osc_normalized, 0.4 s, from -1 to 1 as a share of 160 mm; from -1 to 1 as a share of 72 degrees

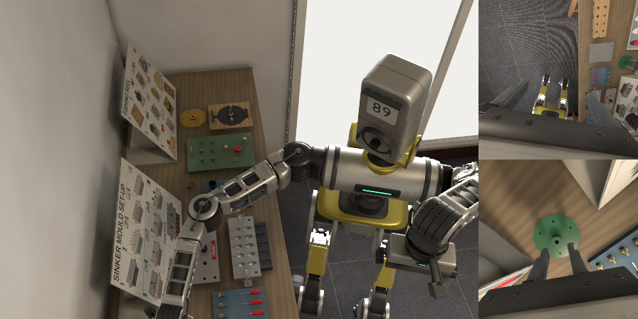R 540 -447 876, 0 0 -100, -98 21 0, 36. L 447 41 1303, 0 0 -100, 0 -100 0, 110. Base. Camera 928 -156 2166, -63 -17 -76, -22 97 -3

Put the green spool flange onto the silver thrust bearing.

[0.004, -0.001, -0.051, 0.003, 0.006, 0.003, 0.35, 0.000, 0.000, 0.000, 0.000, 0.000, 0.000, -1.00, 0.000, 0.000, 0.000]
